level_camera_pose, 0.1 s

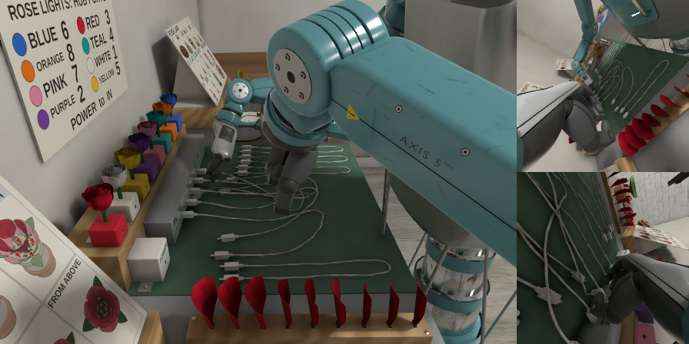R -133 465 838, -46 89 -2, 3 0 -100, 8, tips 18 30 107, 18 64 108, 6 44 74. L 16 252 387, -25 97 0, -1 0 -100, 8, tips 17 -30 106, 18 -63 108, 6 -44 74. Base. Camera 512, -1 48 88, 100 3 0
R467616460454589498503500400008t500500500i500500500m500500500 L504563347475597500499500400008t500500500i500500500m500500500 B500500500

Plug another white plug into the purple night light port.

R466617459i499500500 L504563347475597500499500400009t500501500i499500500
